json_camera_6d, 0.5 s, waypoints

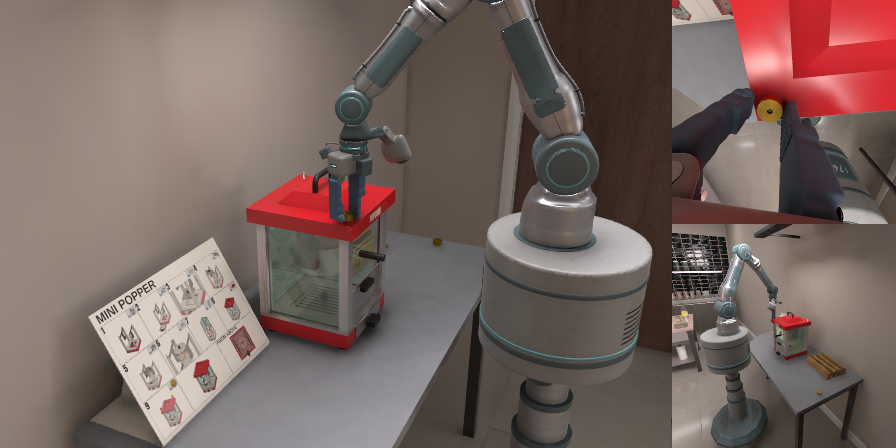R 38 -26 1588, 0 92 39, 73 -26 63, 38. Base. Camera 959, 0 -92 -39
{"arm": {"position": [0.038, -0.026, 1.588], "rotation": [-0.681, -0.288, 0.674, 0.732, -0.264, 0.628], "gripper": 0.038}, "base": [0.000, 0.000, 0.000]}

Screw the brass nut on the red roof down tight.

{"arm": {"position": [0.030, -0.027, 1.590], "rotation": [-0.924, -0.152, 0.351, 0.383, -0.357, 0.852], "gripper": 0.000}, "base": [0.000, 0.000, 0.000]}
